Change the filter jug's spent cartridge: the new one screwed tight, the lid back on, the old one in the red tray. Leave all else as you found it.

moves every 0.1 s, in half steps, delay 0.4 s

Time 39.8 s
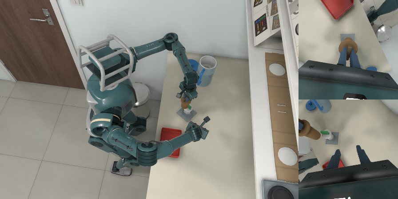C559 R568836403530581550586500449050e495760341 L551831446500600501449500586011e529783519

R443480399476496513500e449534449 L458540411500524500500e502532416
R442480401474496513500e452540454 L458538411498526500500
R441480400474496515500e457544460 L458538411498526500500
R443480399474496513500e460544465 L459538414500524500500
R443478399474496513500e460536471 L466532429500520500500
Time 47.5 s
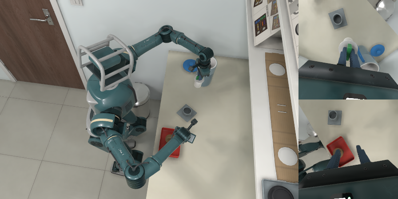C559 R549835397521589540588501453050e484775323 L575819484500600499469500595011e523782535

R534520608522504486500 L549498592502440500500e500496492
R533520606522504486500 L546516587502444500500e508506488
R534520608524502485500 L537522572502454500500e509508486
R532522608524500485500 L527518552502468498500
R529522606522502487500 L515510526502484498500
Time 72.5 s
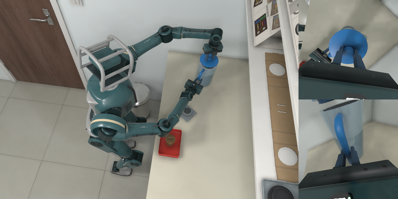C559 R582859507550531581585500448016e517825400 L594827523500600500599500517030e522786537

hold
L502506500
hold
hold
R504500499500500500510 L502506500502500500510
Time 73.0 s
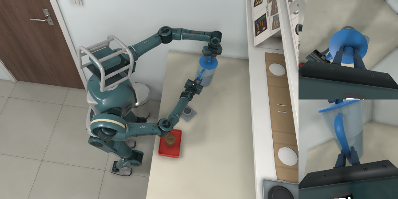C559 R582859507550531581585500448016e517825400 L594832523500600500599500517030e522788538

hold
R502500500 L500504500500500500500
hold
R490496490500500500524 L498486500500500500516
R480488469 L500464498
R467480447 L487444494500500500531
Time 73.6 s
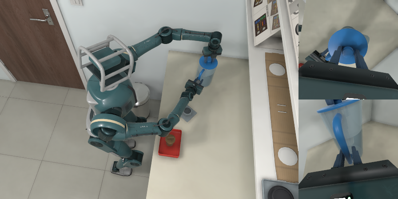C559 R583859506550531581585500448026e517824400 L595833523500600500599500517040e522788538

R458472433 L464436493
R451468428500500500510 L445438492e469472539
R448466431 L435444491e462474544
R454468442 L439456492
R463474456e489500445 L452466493
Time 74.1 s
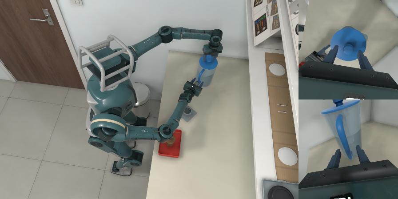C559 R579857500550531581585500448050e516829390 L594826522500600500599500517065e522786538

R475484474500500500500e493498467 L471480496
R487492488 L487492498
R498498498
hold
hold
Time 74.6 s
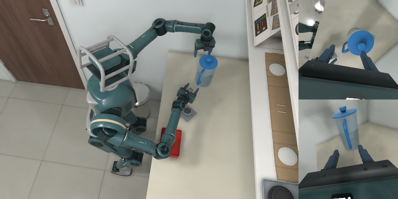C559 R567849484550531581585500447060e513833369 L579813520500600500598499517080e513781548

hold
hold
hold
hold
hold
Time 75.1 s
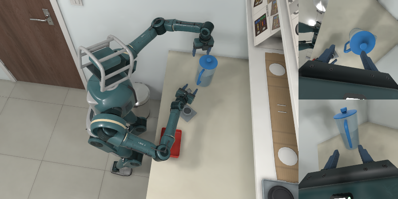C559 R565848482550531581585500447060e512833367 L577811520500600500599500517080e512780549

hold
hold
hold
hold
hold
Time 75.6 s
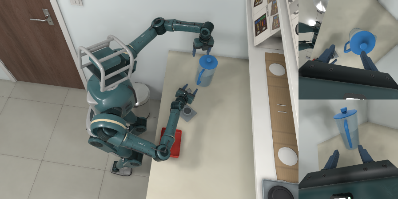C559 R565848482550531581585500447060e512833367 L577812520500600500599500517080e512780549

done
